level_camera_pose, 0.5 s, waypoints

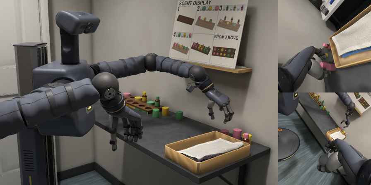R -49 369 875, 0 100 0, 48 0 88, 62, tips 15 9 125, 21 85 125, 4 85 126, -13 86 122, -27 88 109. L 360 431 1295, 15 97 19, -77 -1 63, 47, tips 15 -16 124, 24 -78 125, 6 -78 125, -10 -41 66, -22 -39 59. Base. Camera 1342, 0 24 97, 100 -1 0
R488592469500600500548500588062t500500500i500500500m500500500r500500500l500500500 L590608574515597519423499563047t500500500i500500500m500500500r500500500l500500500 B500500500

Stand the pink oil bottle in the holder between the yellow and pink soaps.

L612612552516597519423500563047
